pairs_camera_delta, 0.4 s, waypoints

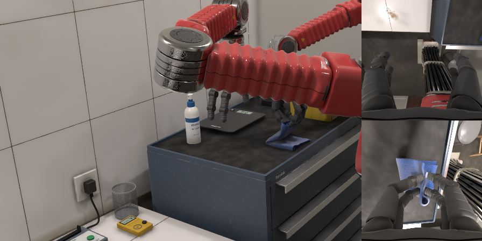R 345 2 1666, 16 95 26, 77 5 -64, 0, tips 18 -2 143, 18 14 149, -18 10 146, -18 -10 145. L 135 -32 1311, 8 95 31, 65 -29 70, 126, tips 18 74 147, 18 -74 147, -18 -74 147, -18 74 147. Camera 629, -8 -95 -32

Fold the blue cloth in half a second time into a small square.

R: position x=-32 y=-23 z=+18 rotation rx=-3.7 ry=+2.3 rz=-4.4 grip=-1 thumb thumb_x=+0 thumb_y=+11 thumb_z=-7 index index_x=+0 index_y=-13 index_z=-5 middle middle_x=+0 middle_y=-7 middle_z=-3 ring ring_x=+0 ring_y=+7 ring_z=-2 | L: position x=+0 y=+0 z=+0 rotation rx=+0.0 ry=+0.0 rz=+0.0
